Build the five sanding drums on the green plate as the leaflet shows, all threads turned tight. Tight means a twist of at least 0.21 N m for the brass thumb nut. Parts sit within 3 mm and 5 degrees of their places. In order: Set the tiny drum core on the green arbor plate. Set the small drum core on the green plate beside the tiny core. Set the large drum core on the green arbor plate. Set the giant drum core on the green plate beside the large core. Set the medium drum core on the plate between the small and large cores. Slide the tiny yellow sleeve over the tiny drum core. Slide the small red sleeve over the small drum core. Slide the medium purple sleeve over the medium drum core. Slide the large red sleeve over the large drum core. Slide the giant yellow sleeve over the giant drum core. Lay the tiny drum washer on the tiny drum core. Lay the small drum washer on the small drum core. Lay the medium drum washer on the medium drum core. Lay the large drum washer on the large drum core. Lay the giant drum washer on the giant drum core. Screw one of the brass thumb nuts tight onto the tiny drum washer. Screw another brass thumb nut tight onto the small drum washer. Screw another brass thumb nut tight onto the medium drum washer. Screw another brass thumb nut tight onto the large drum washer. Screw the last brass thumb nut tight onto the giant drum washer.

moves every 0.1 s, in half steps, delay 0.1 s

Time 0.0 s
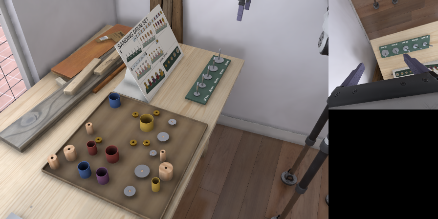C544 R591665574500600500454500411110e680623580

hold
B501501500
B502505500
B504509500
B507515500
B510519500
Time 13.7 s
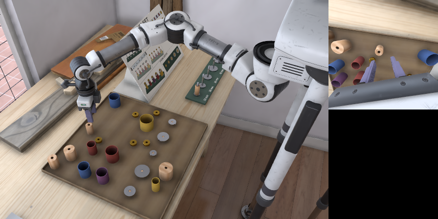C544 R428717459501600500511500599042e510639490

R481524495
hold
hold
hold
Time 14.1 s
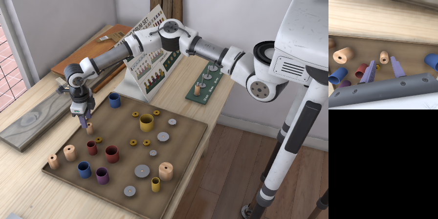C544 R425720458500600501512499599042e508641488

R506508502
R509518505498500499500
R508530503
R503536502
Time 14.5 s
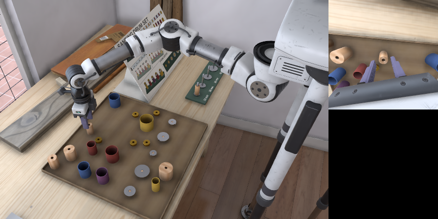C544 R426724459500600500512500599042e508642489

R500536500
R500532500500500500491
R500520500
R500510500500500500460
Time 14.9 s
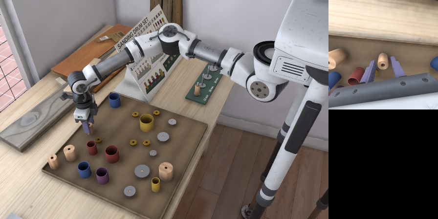C544 R426730459500600500512500599042e508646489

R500502500500500500460
R500500500500500500467
hold
R502496501
R508476503
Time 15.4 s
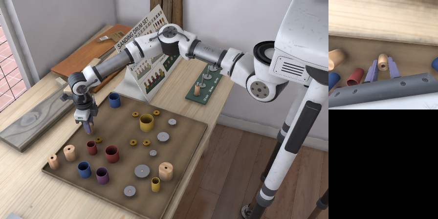C544 R426730459500600500512500599026e508646489

R517454511
R546438529
R580438547
R606446563
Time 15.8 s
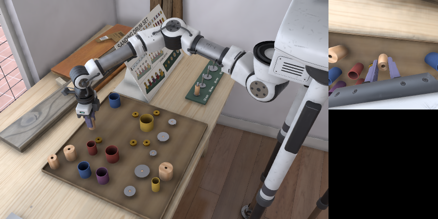C544 R433721463500600501512499599026e516637497

R615456567
R616466569
R618470570
R618472570
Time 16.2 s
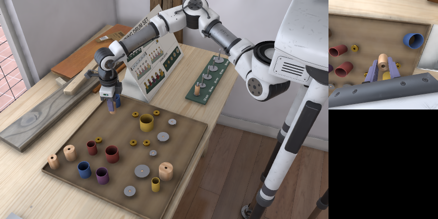C544 R455713476500600500512500599026e538627512

R620476571e626484553
R620478571e630504549
R620480571e636500538
R620482571e634488521
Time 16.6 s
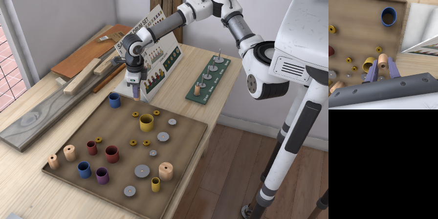C544 R476708489500600500512500599026e557625520

R620484571e639510518
R618486573501500498500e641520509
R618490573
R620492571
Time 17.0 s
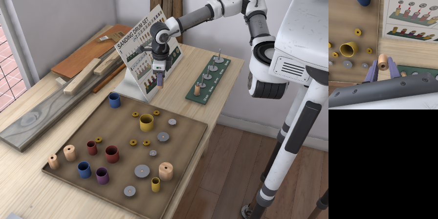C544 R504704505500600501512499599026e593626524

R620492571
R618496573
R617502571
R612508568
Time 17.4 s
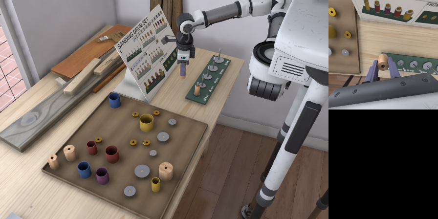C544 R525703518501600501512499599026e613625518

R604514562
R577524545
R545528527
R517520511
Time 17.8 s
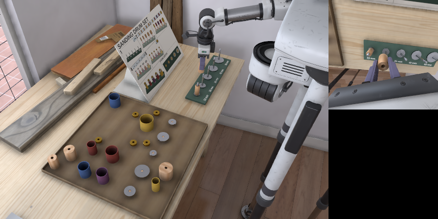C544 R547707530501600500512500599026e632628509

R505508504
hold
hold
R498502499
R501506498
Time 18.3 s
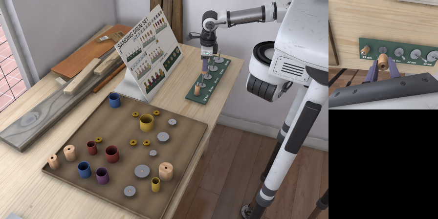C544 R548709531501600501512499599026e632628509

R501512498499500502500
R501518498
R500532500
R500546500
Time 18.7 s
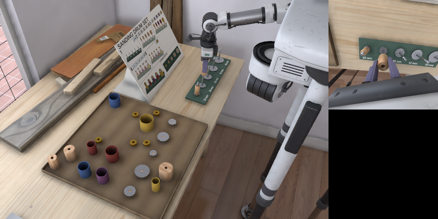C544 R548711531500600500512500599026e633630509

R498558499
R500562500
R499554502
R500540500
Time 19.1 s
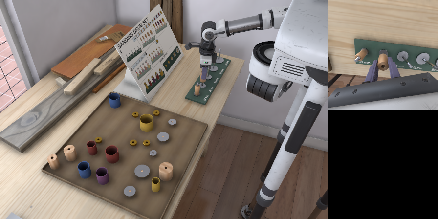C544 R548723531500600500512500599026e631637512

R500520500
R500508500
hold
hold
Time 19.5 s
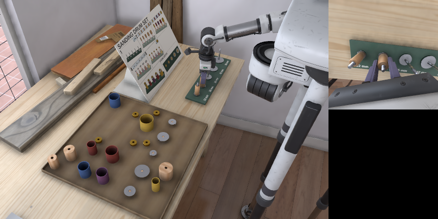C544 R548727531500600500512500599026e631638512

R500502500500500500513
hold
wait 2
R500500500
hold
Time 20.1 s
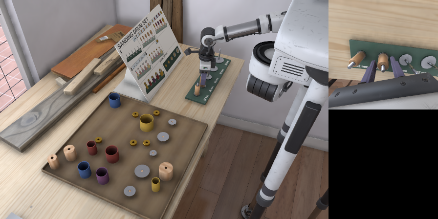C544 R548727531501600500512500599039e631638513

R500486500
R500464500
R489436494
R468418485
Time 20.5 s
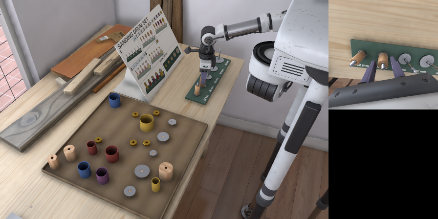C544 R548722531500600500512500599039e631634511

R438422472500500500516
R409446457500502500500e426482536
R389470443
R380482439498504499500
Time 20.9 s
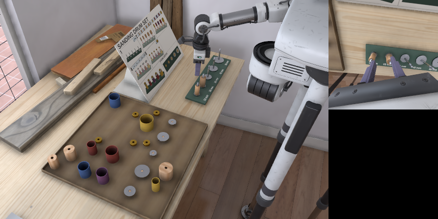C544 R534709524500600500513500599055e619629517

R381488437
R384492434500504500500
R385496433
R385498430500504500500
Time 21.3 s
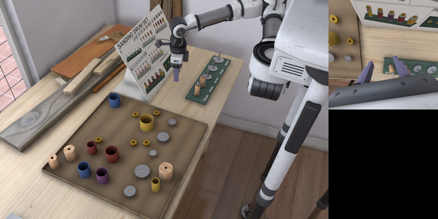C544 R513707513501600500515500599055e600628523

R386500428499504502500
R388502425499504502500
R390502423
R391504422502504501500
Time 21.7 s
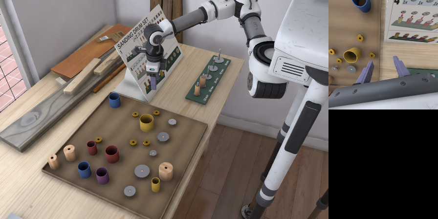C544 R487707496501600500518500598055e567629524

R392506420502504501500
R395506417500504500500
R396508416499504502500
R399510415500504503500
